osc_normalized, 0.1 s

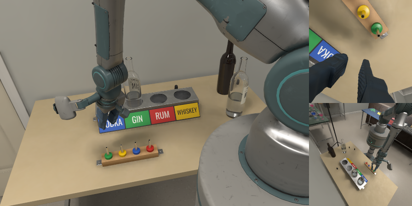R 473 349 148, 29 22 -93, -51 86 4, 23. Base. Camera -203 285 717, 79 -14 -60, -21 -98 -5

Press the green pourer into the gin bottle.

[-0.072, 0.013, -0.059, -0.014, 0.010, 0.026, 0.48, 0.000, 0.000, 0.000]
